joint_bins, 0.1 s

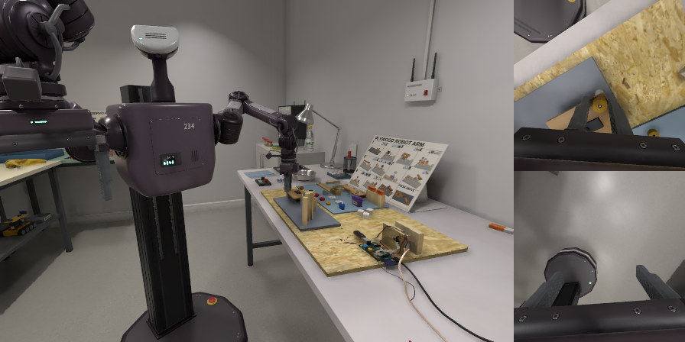R joints -12 139 27 106 -80 48 128, 425 -323 298, 0 0 -100, 0 -100 0, 110. L joints 63 140 -81 135 -70 8 114, 145 487 72, 0 0 -100, -43 90 0, 29. Torso joints 591. Base. Camera 847 -339 410, -72 66 -23, 68 73 -3

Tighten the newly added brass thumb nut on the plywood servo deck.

128 128 128 128 128 128 128 255 128 129 128 128 129 128 128 0 128 128 128 128
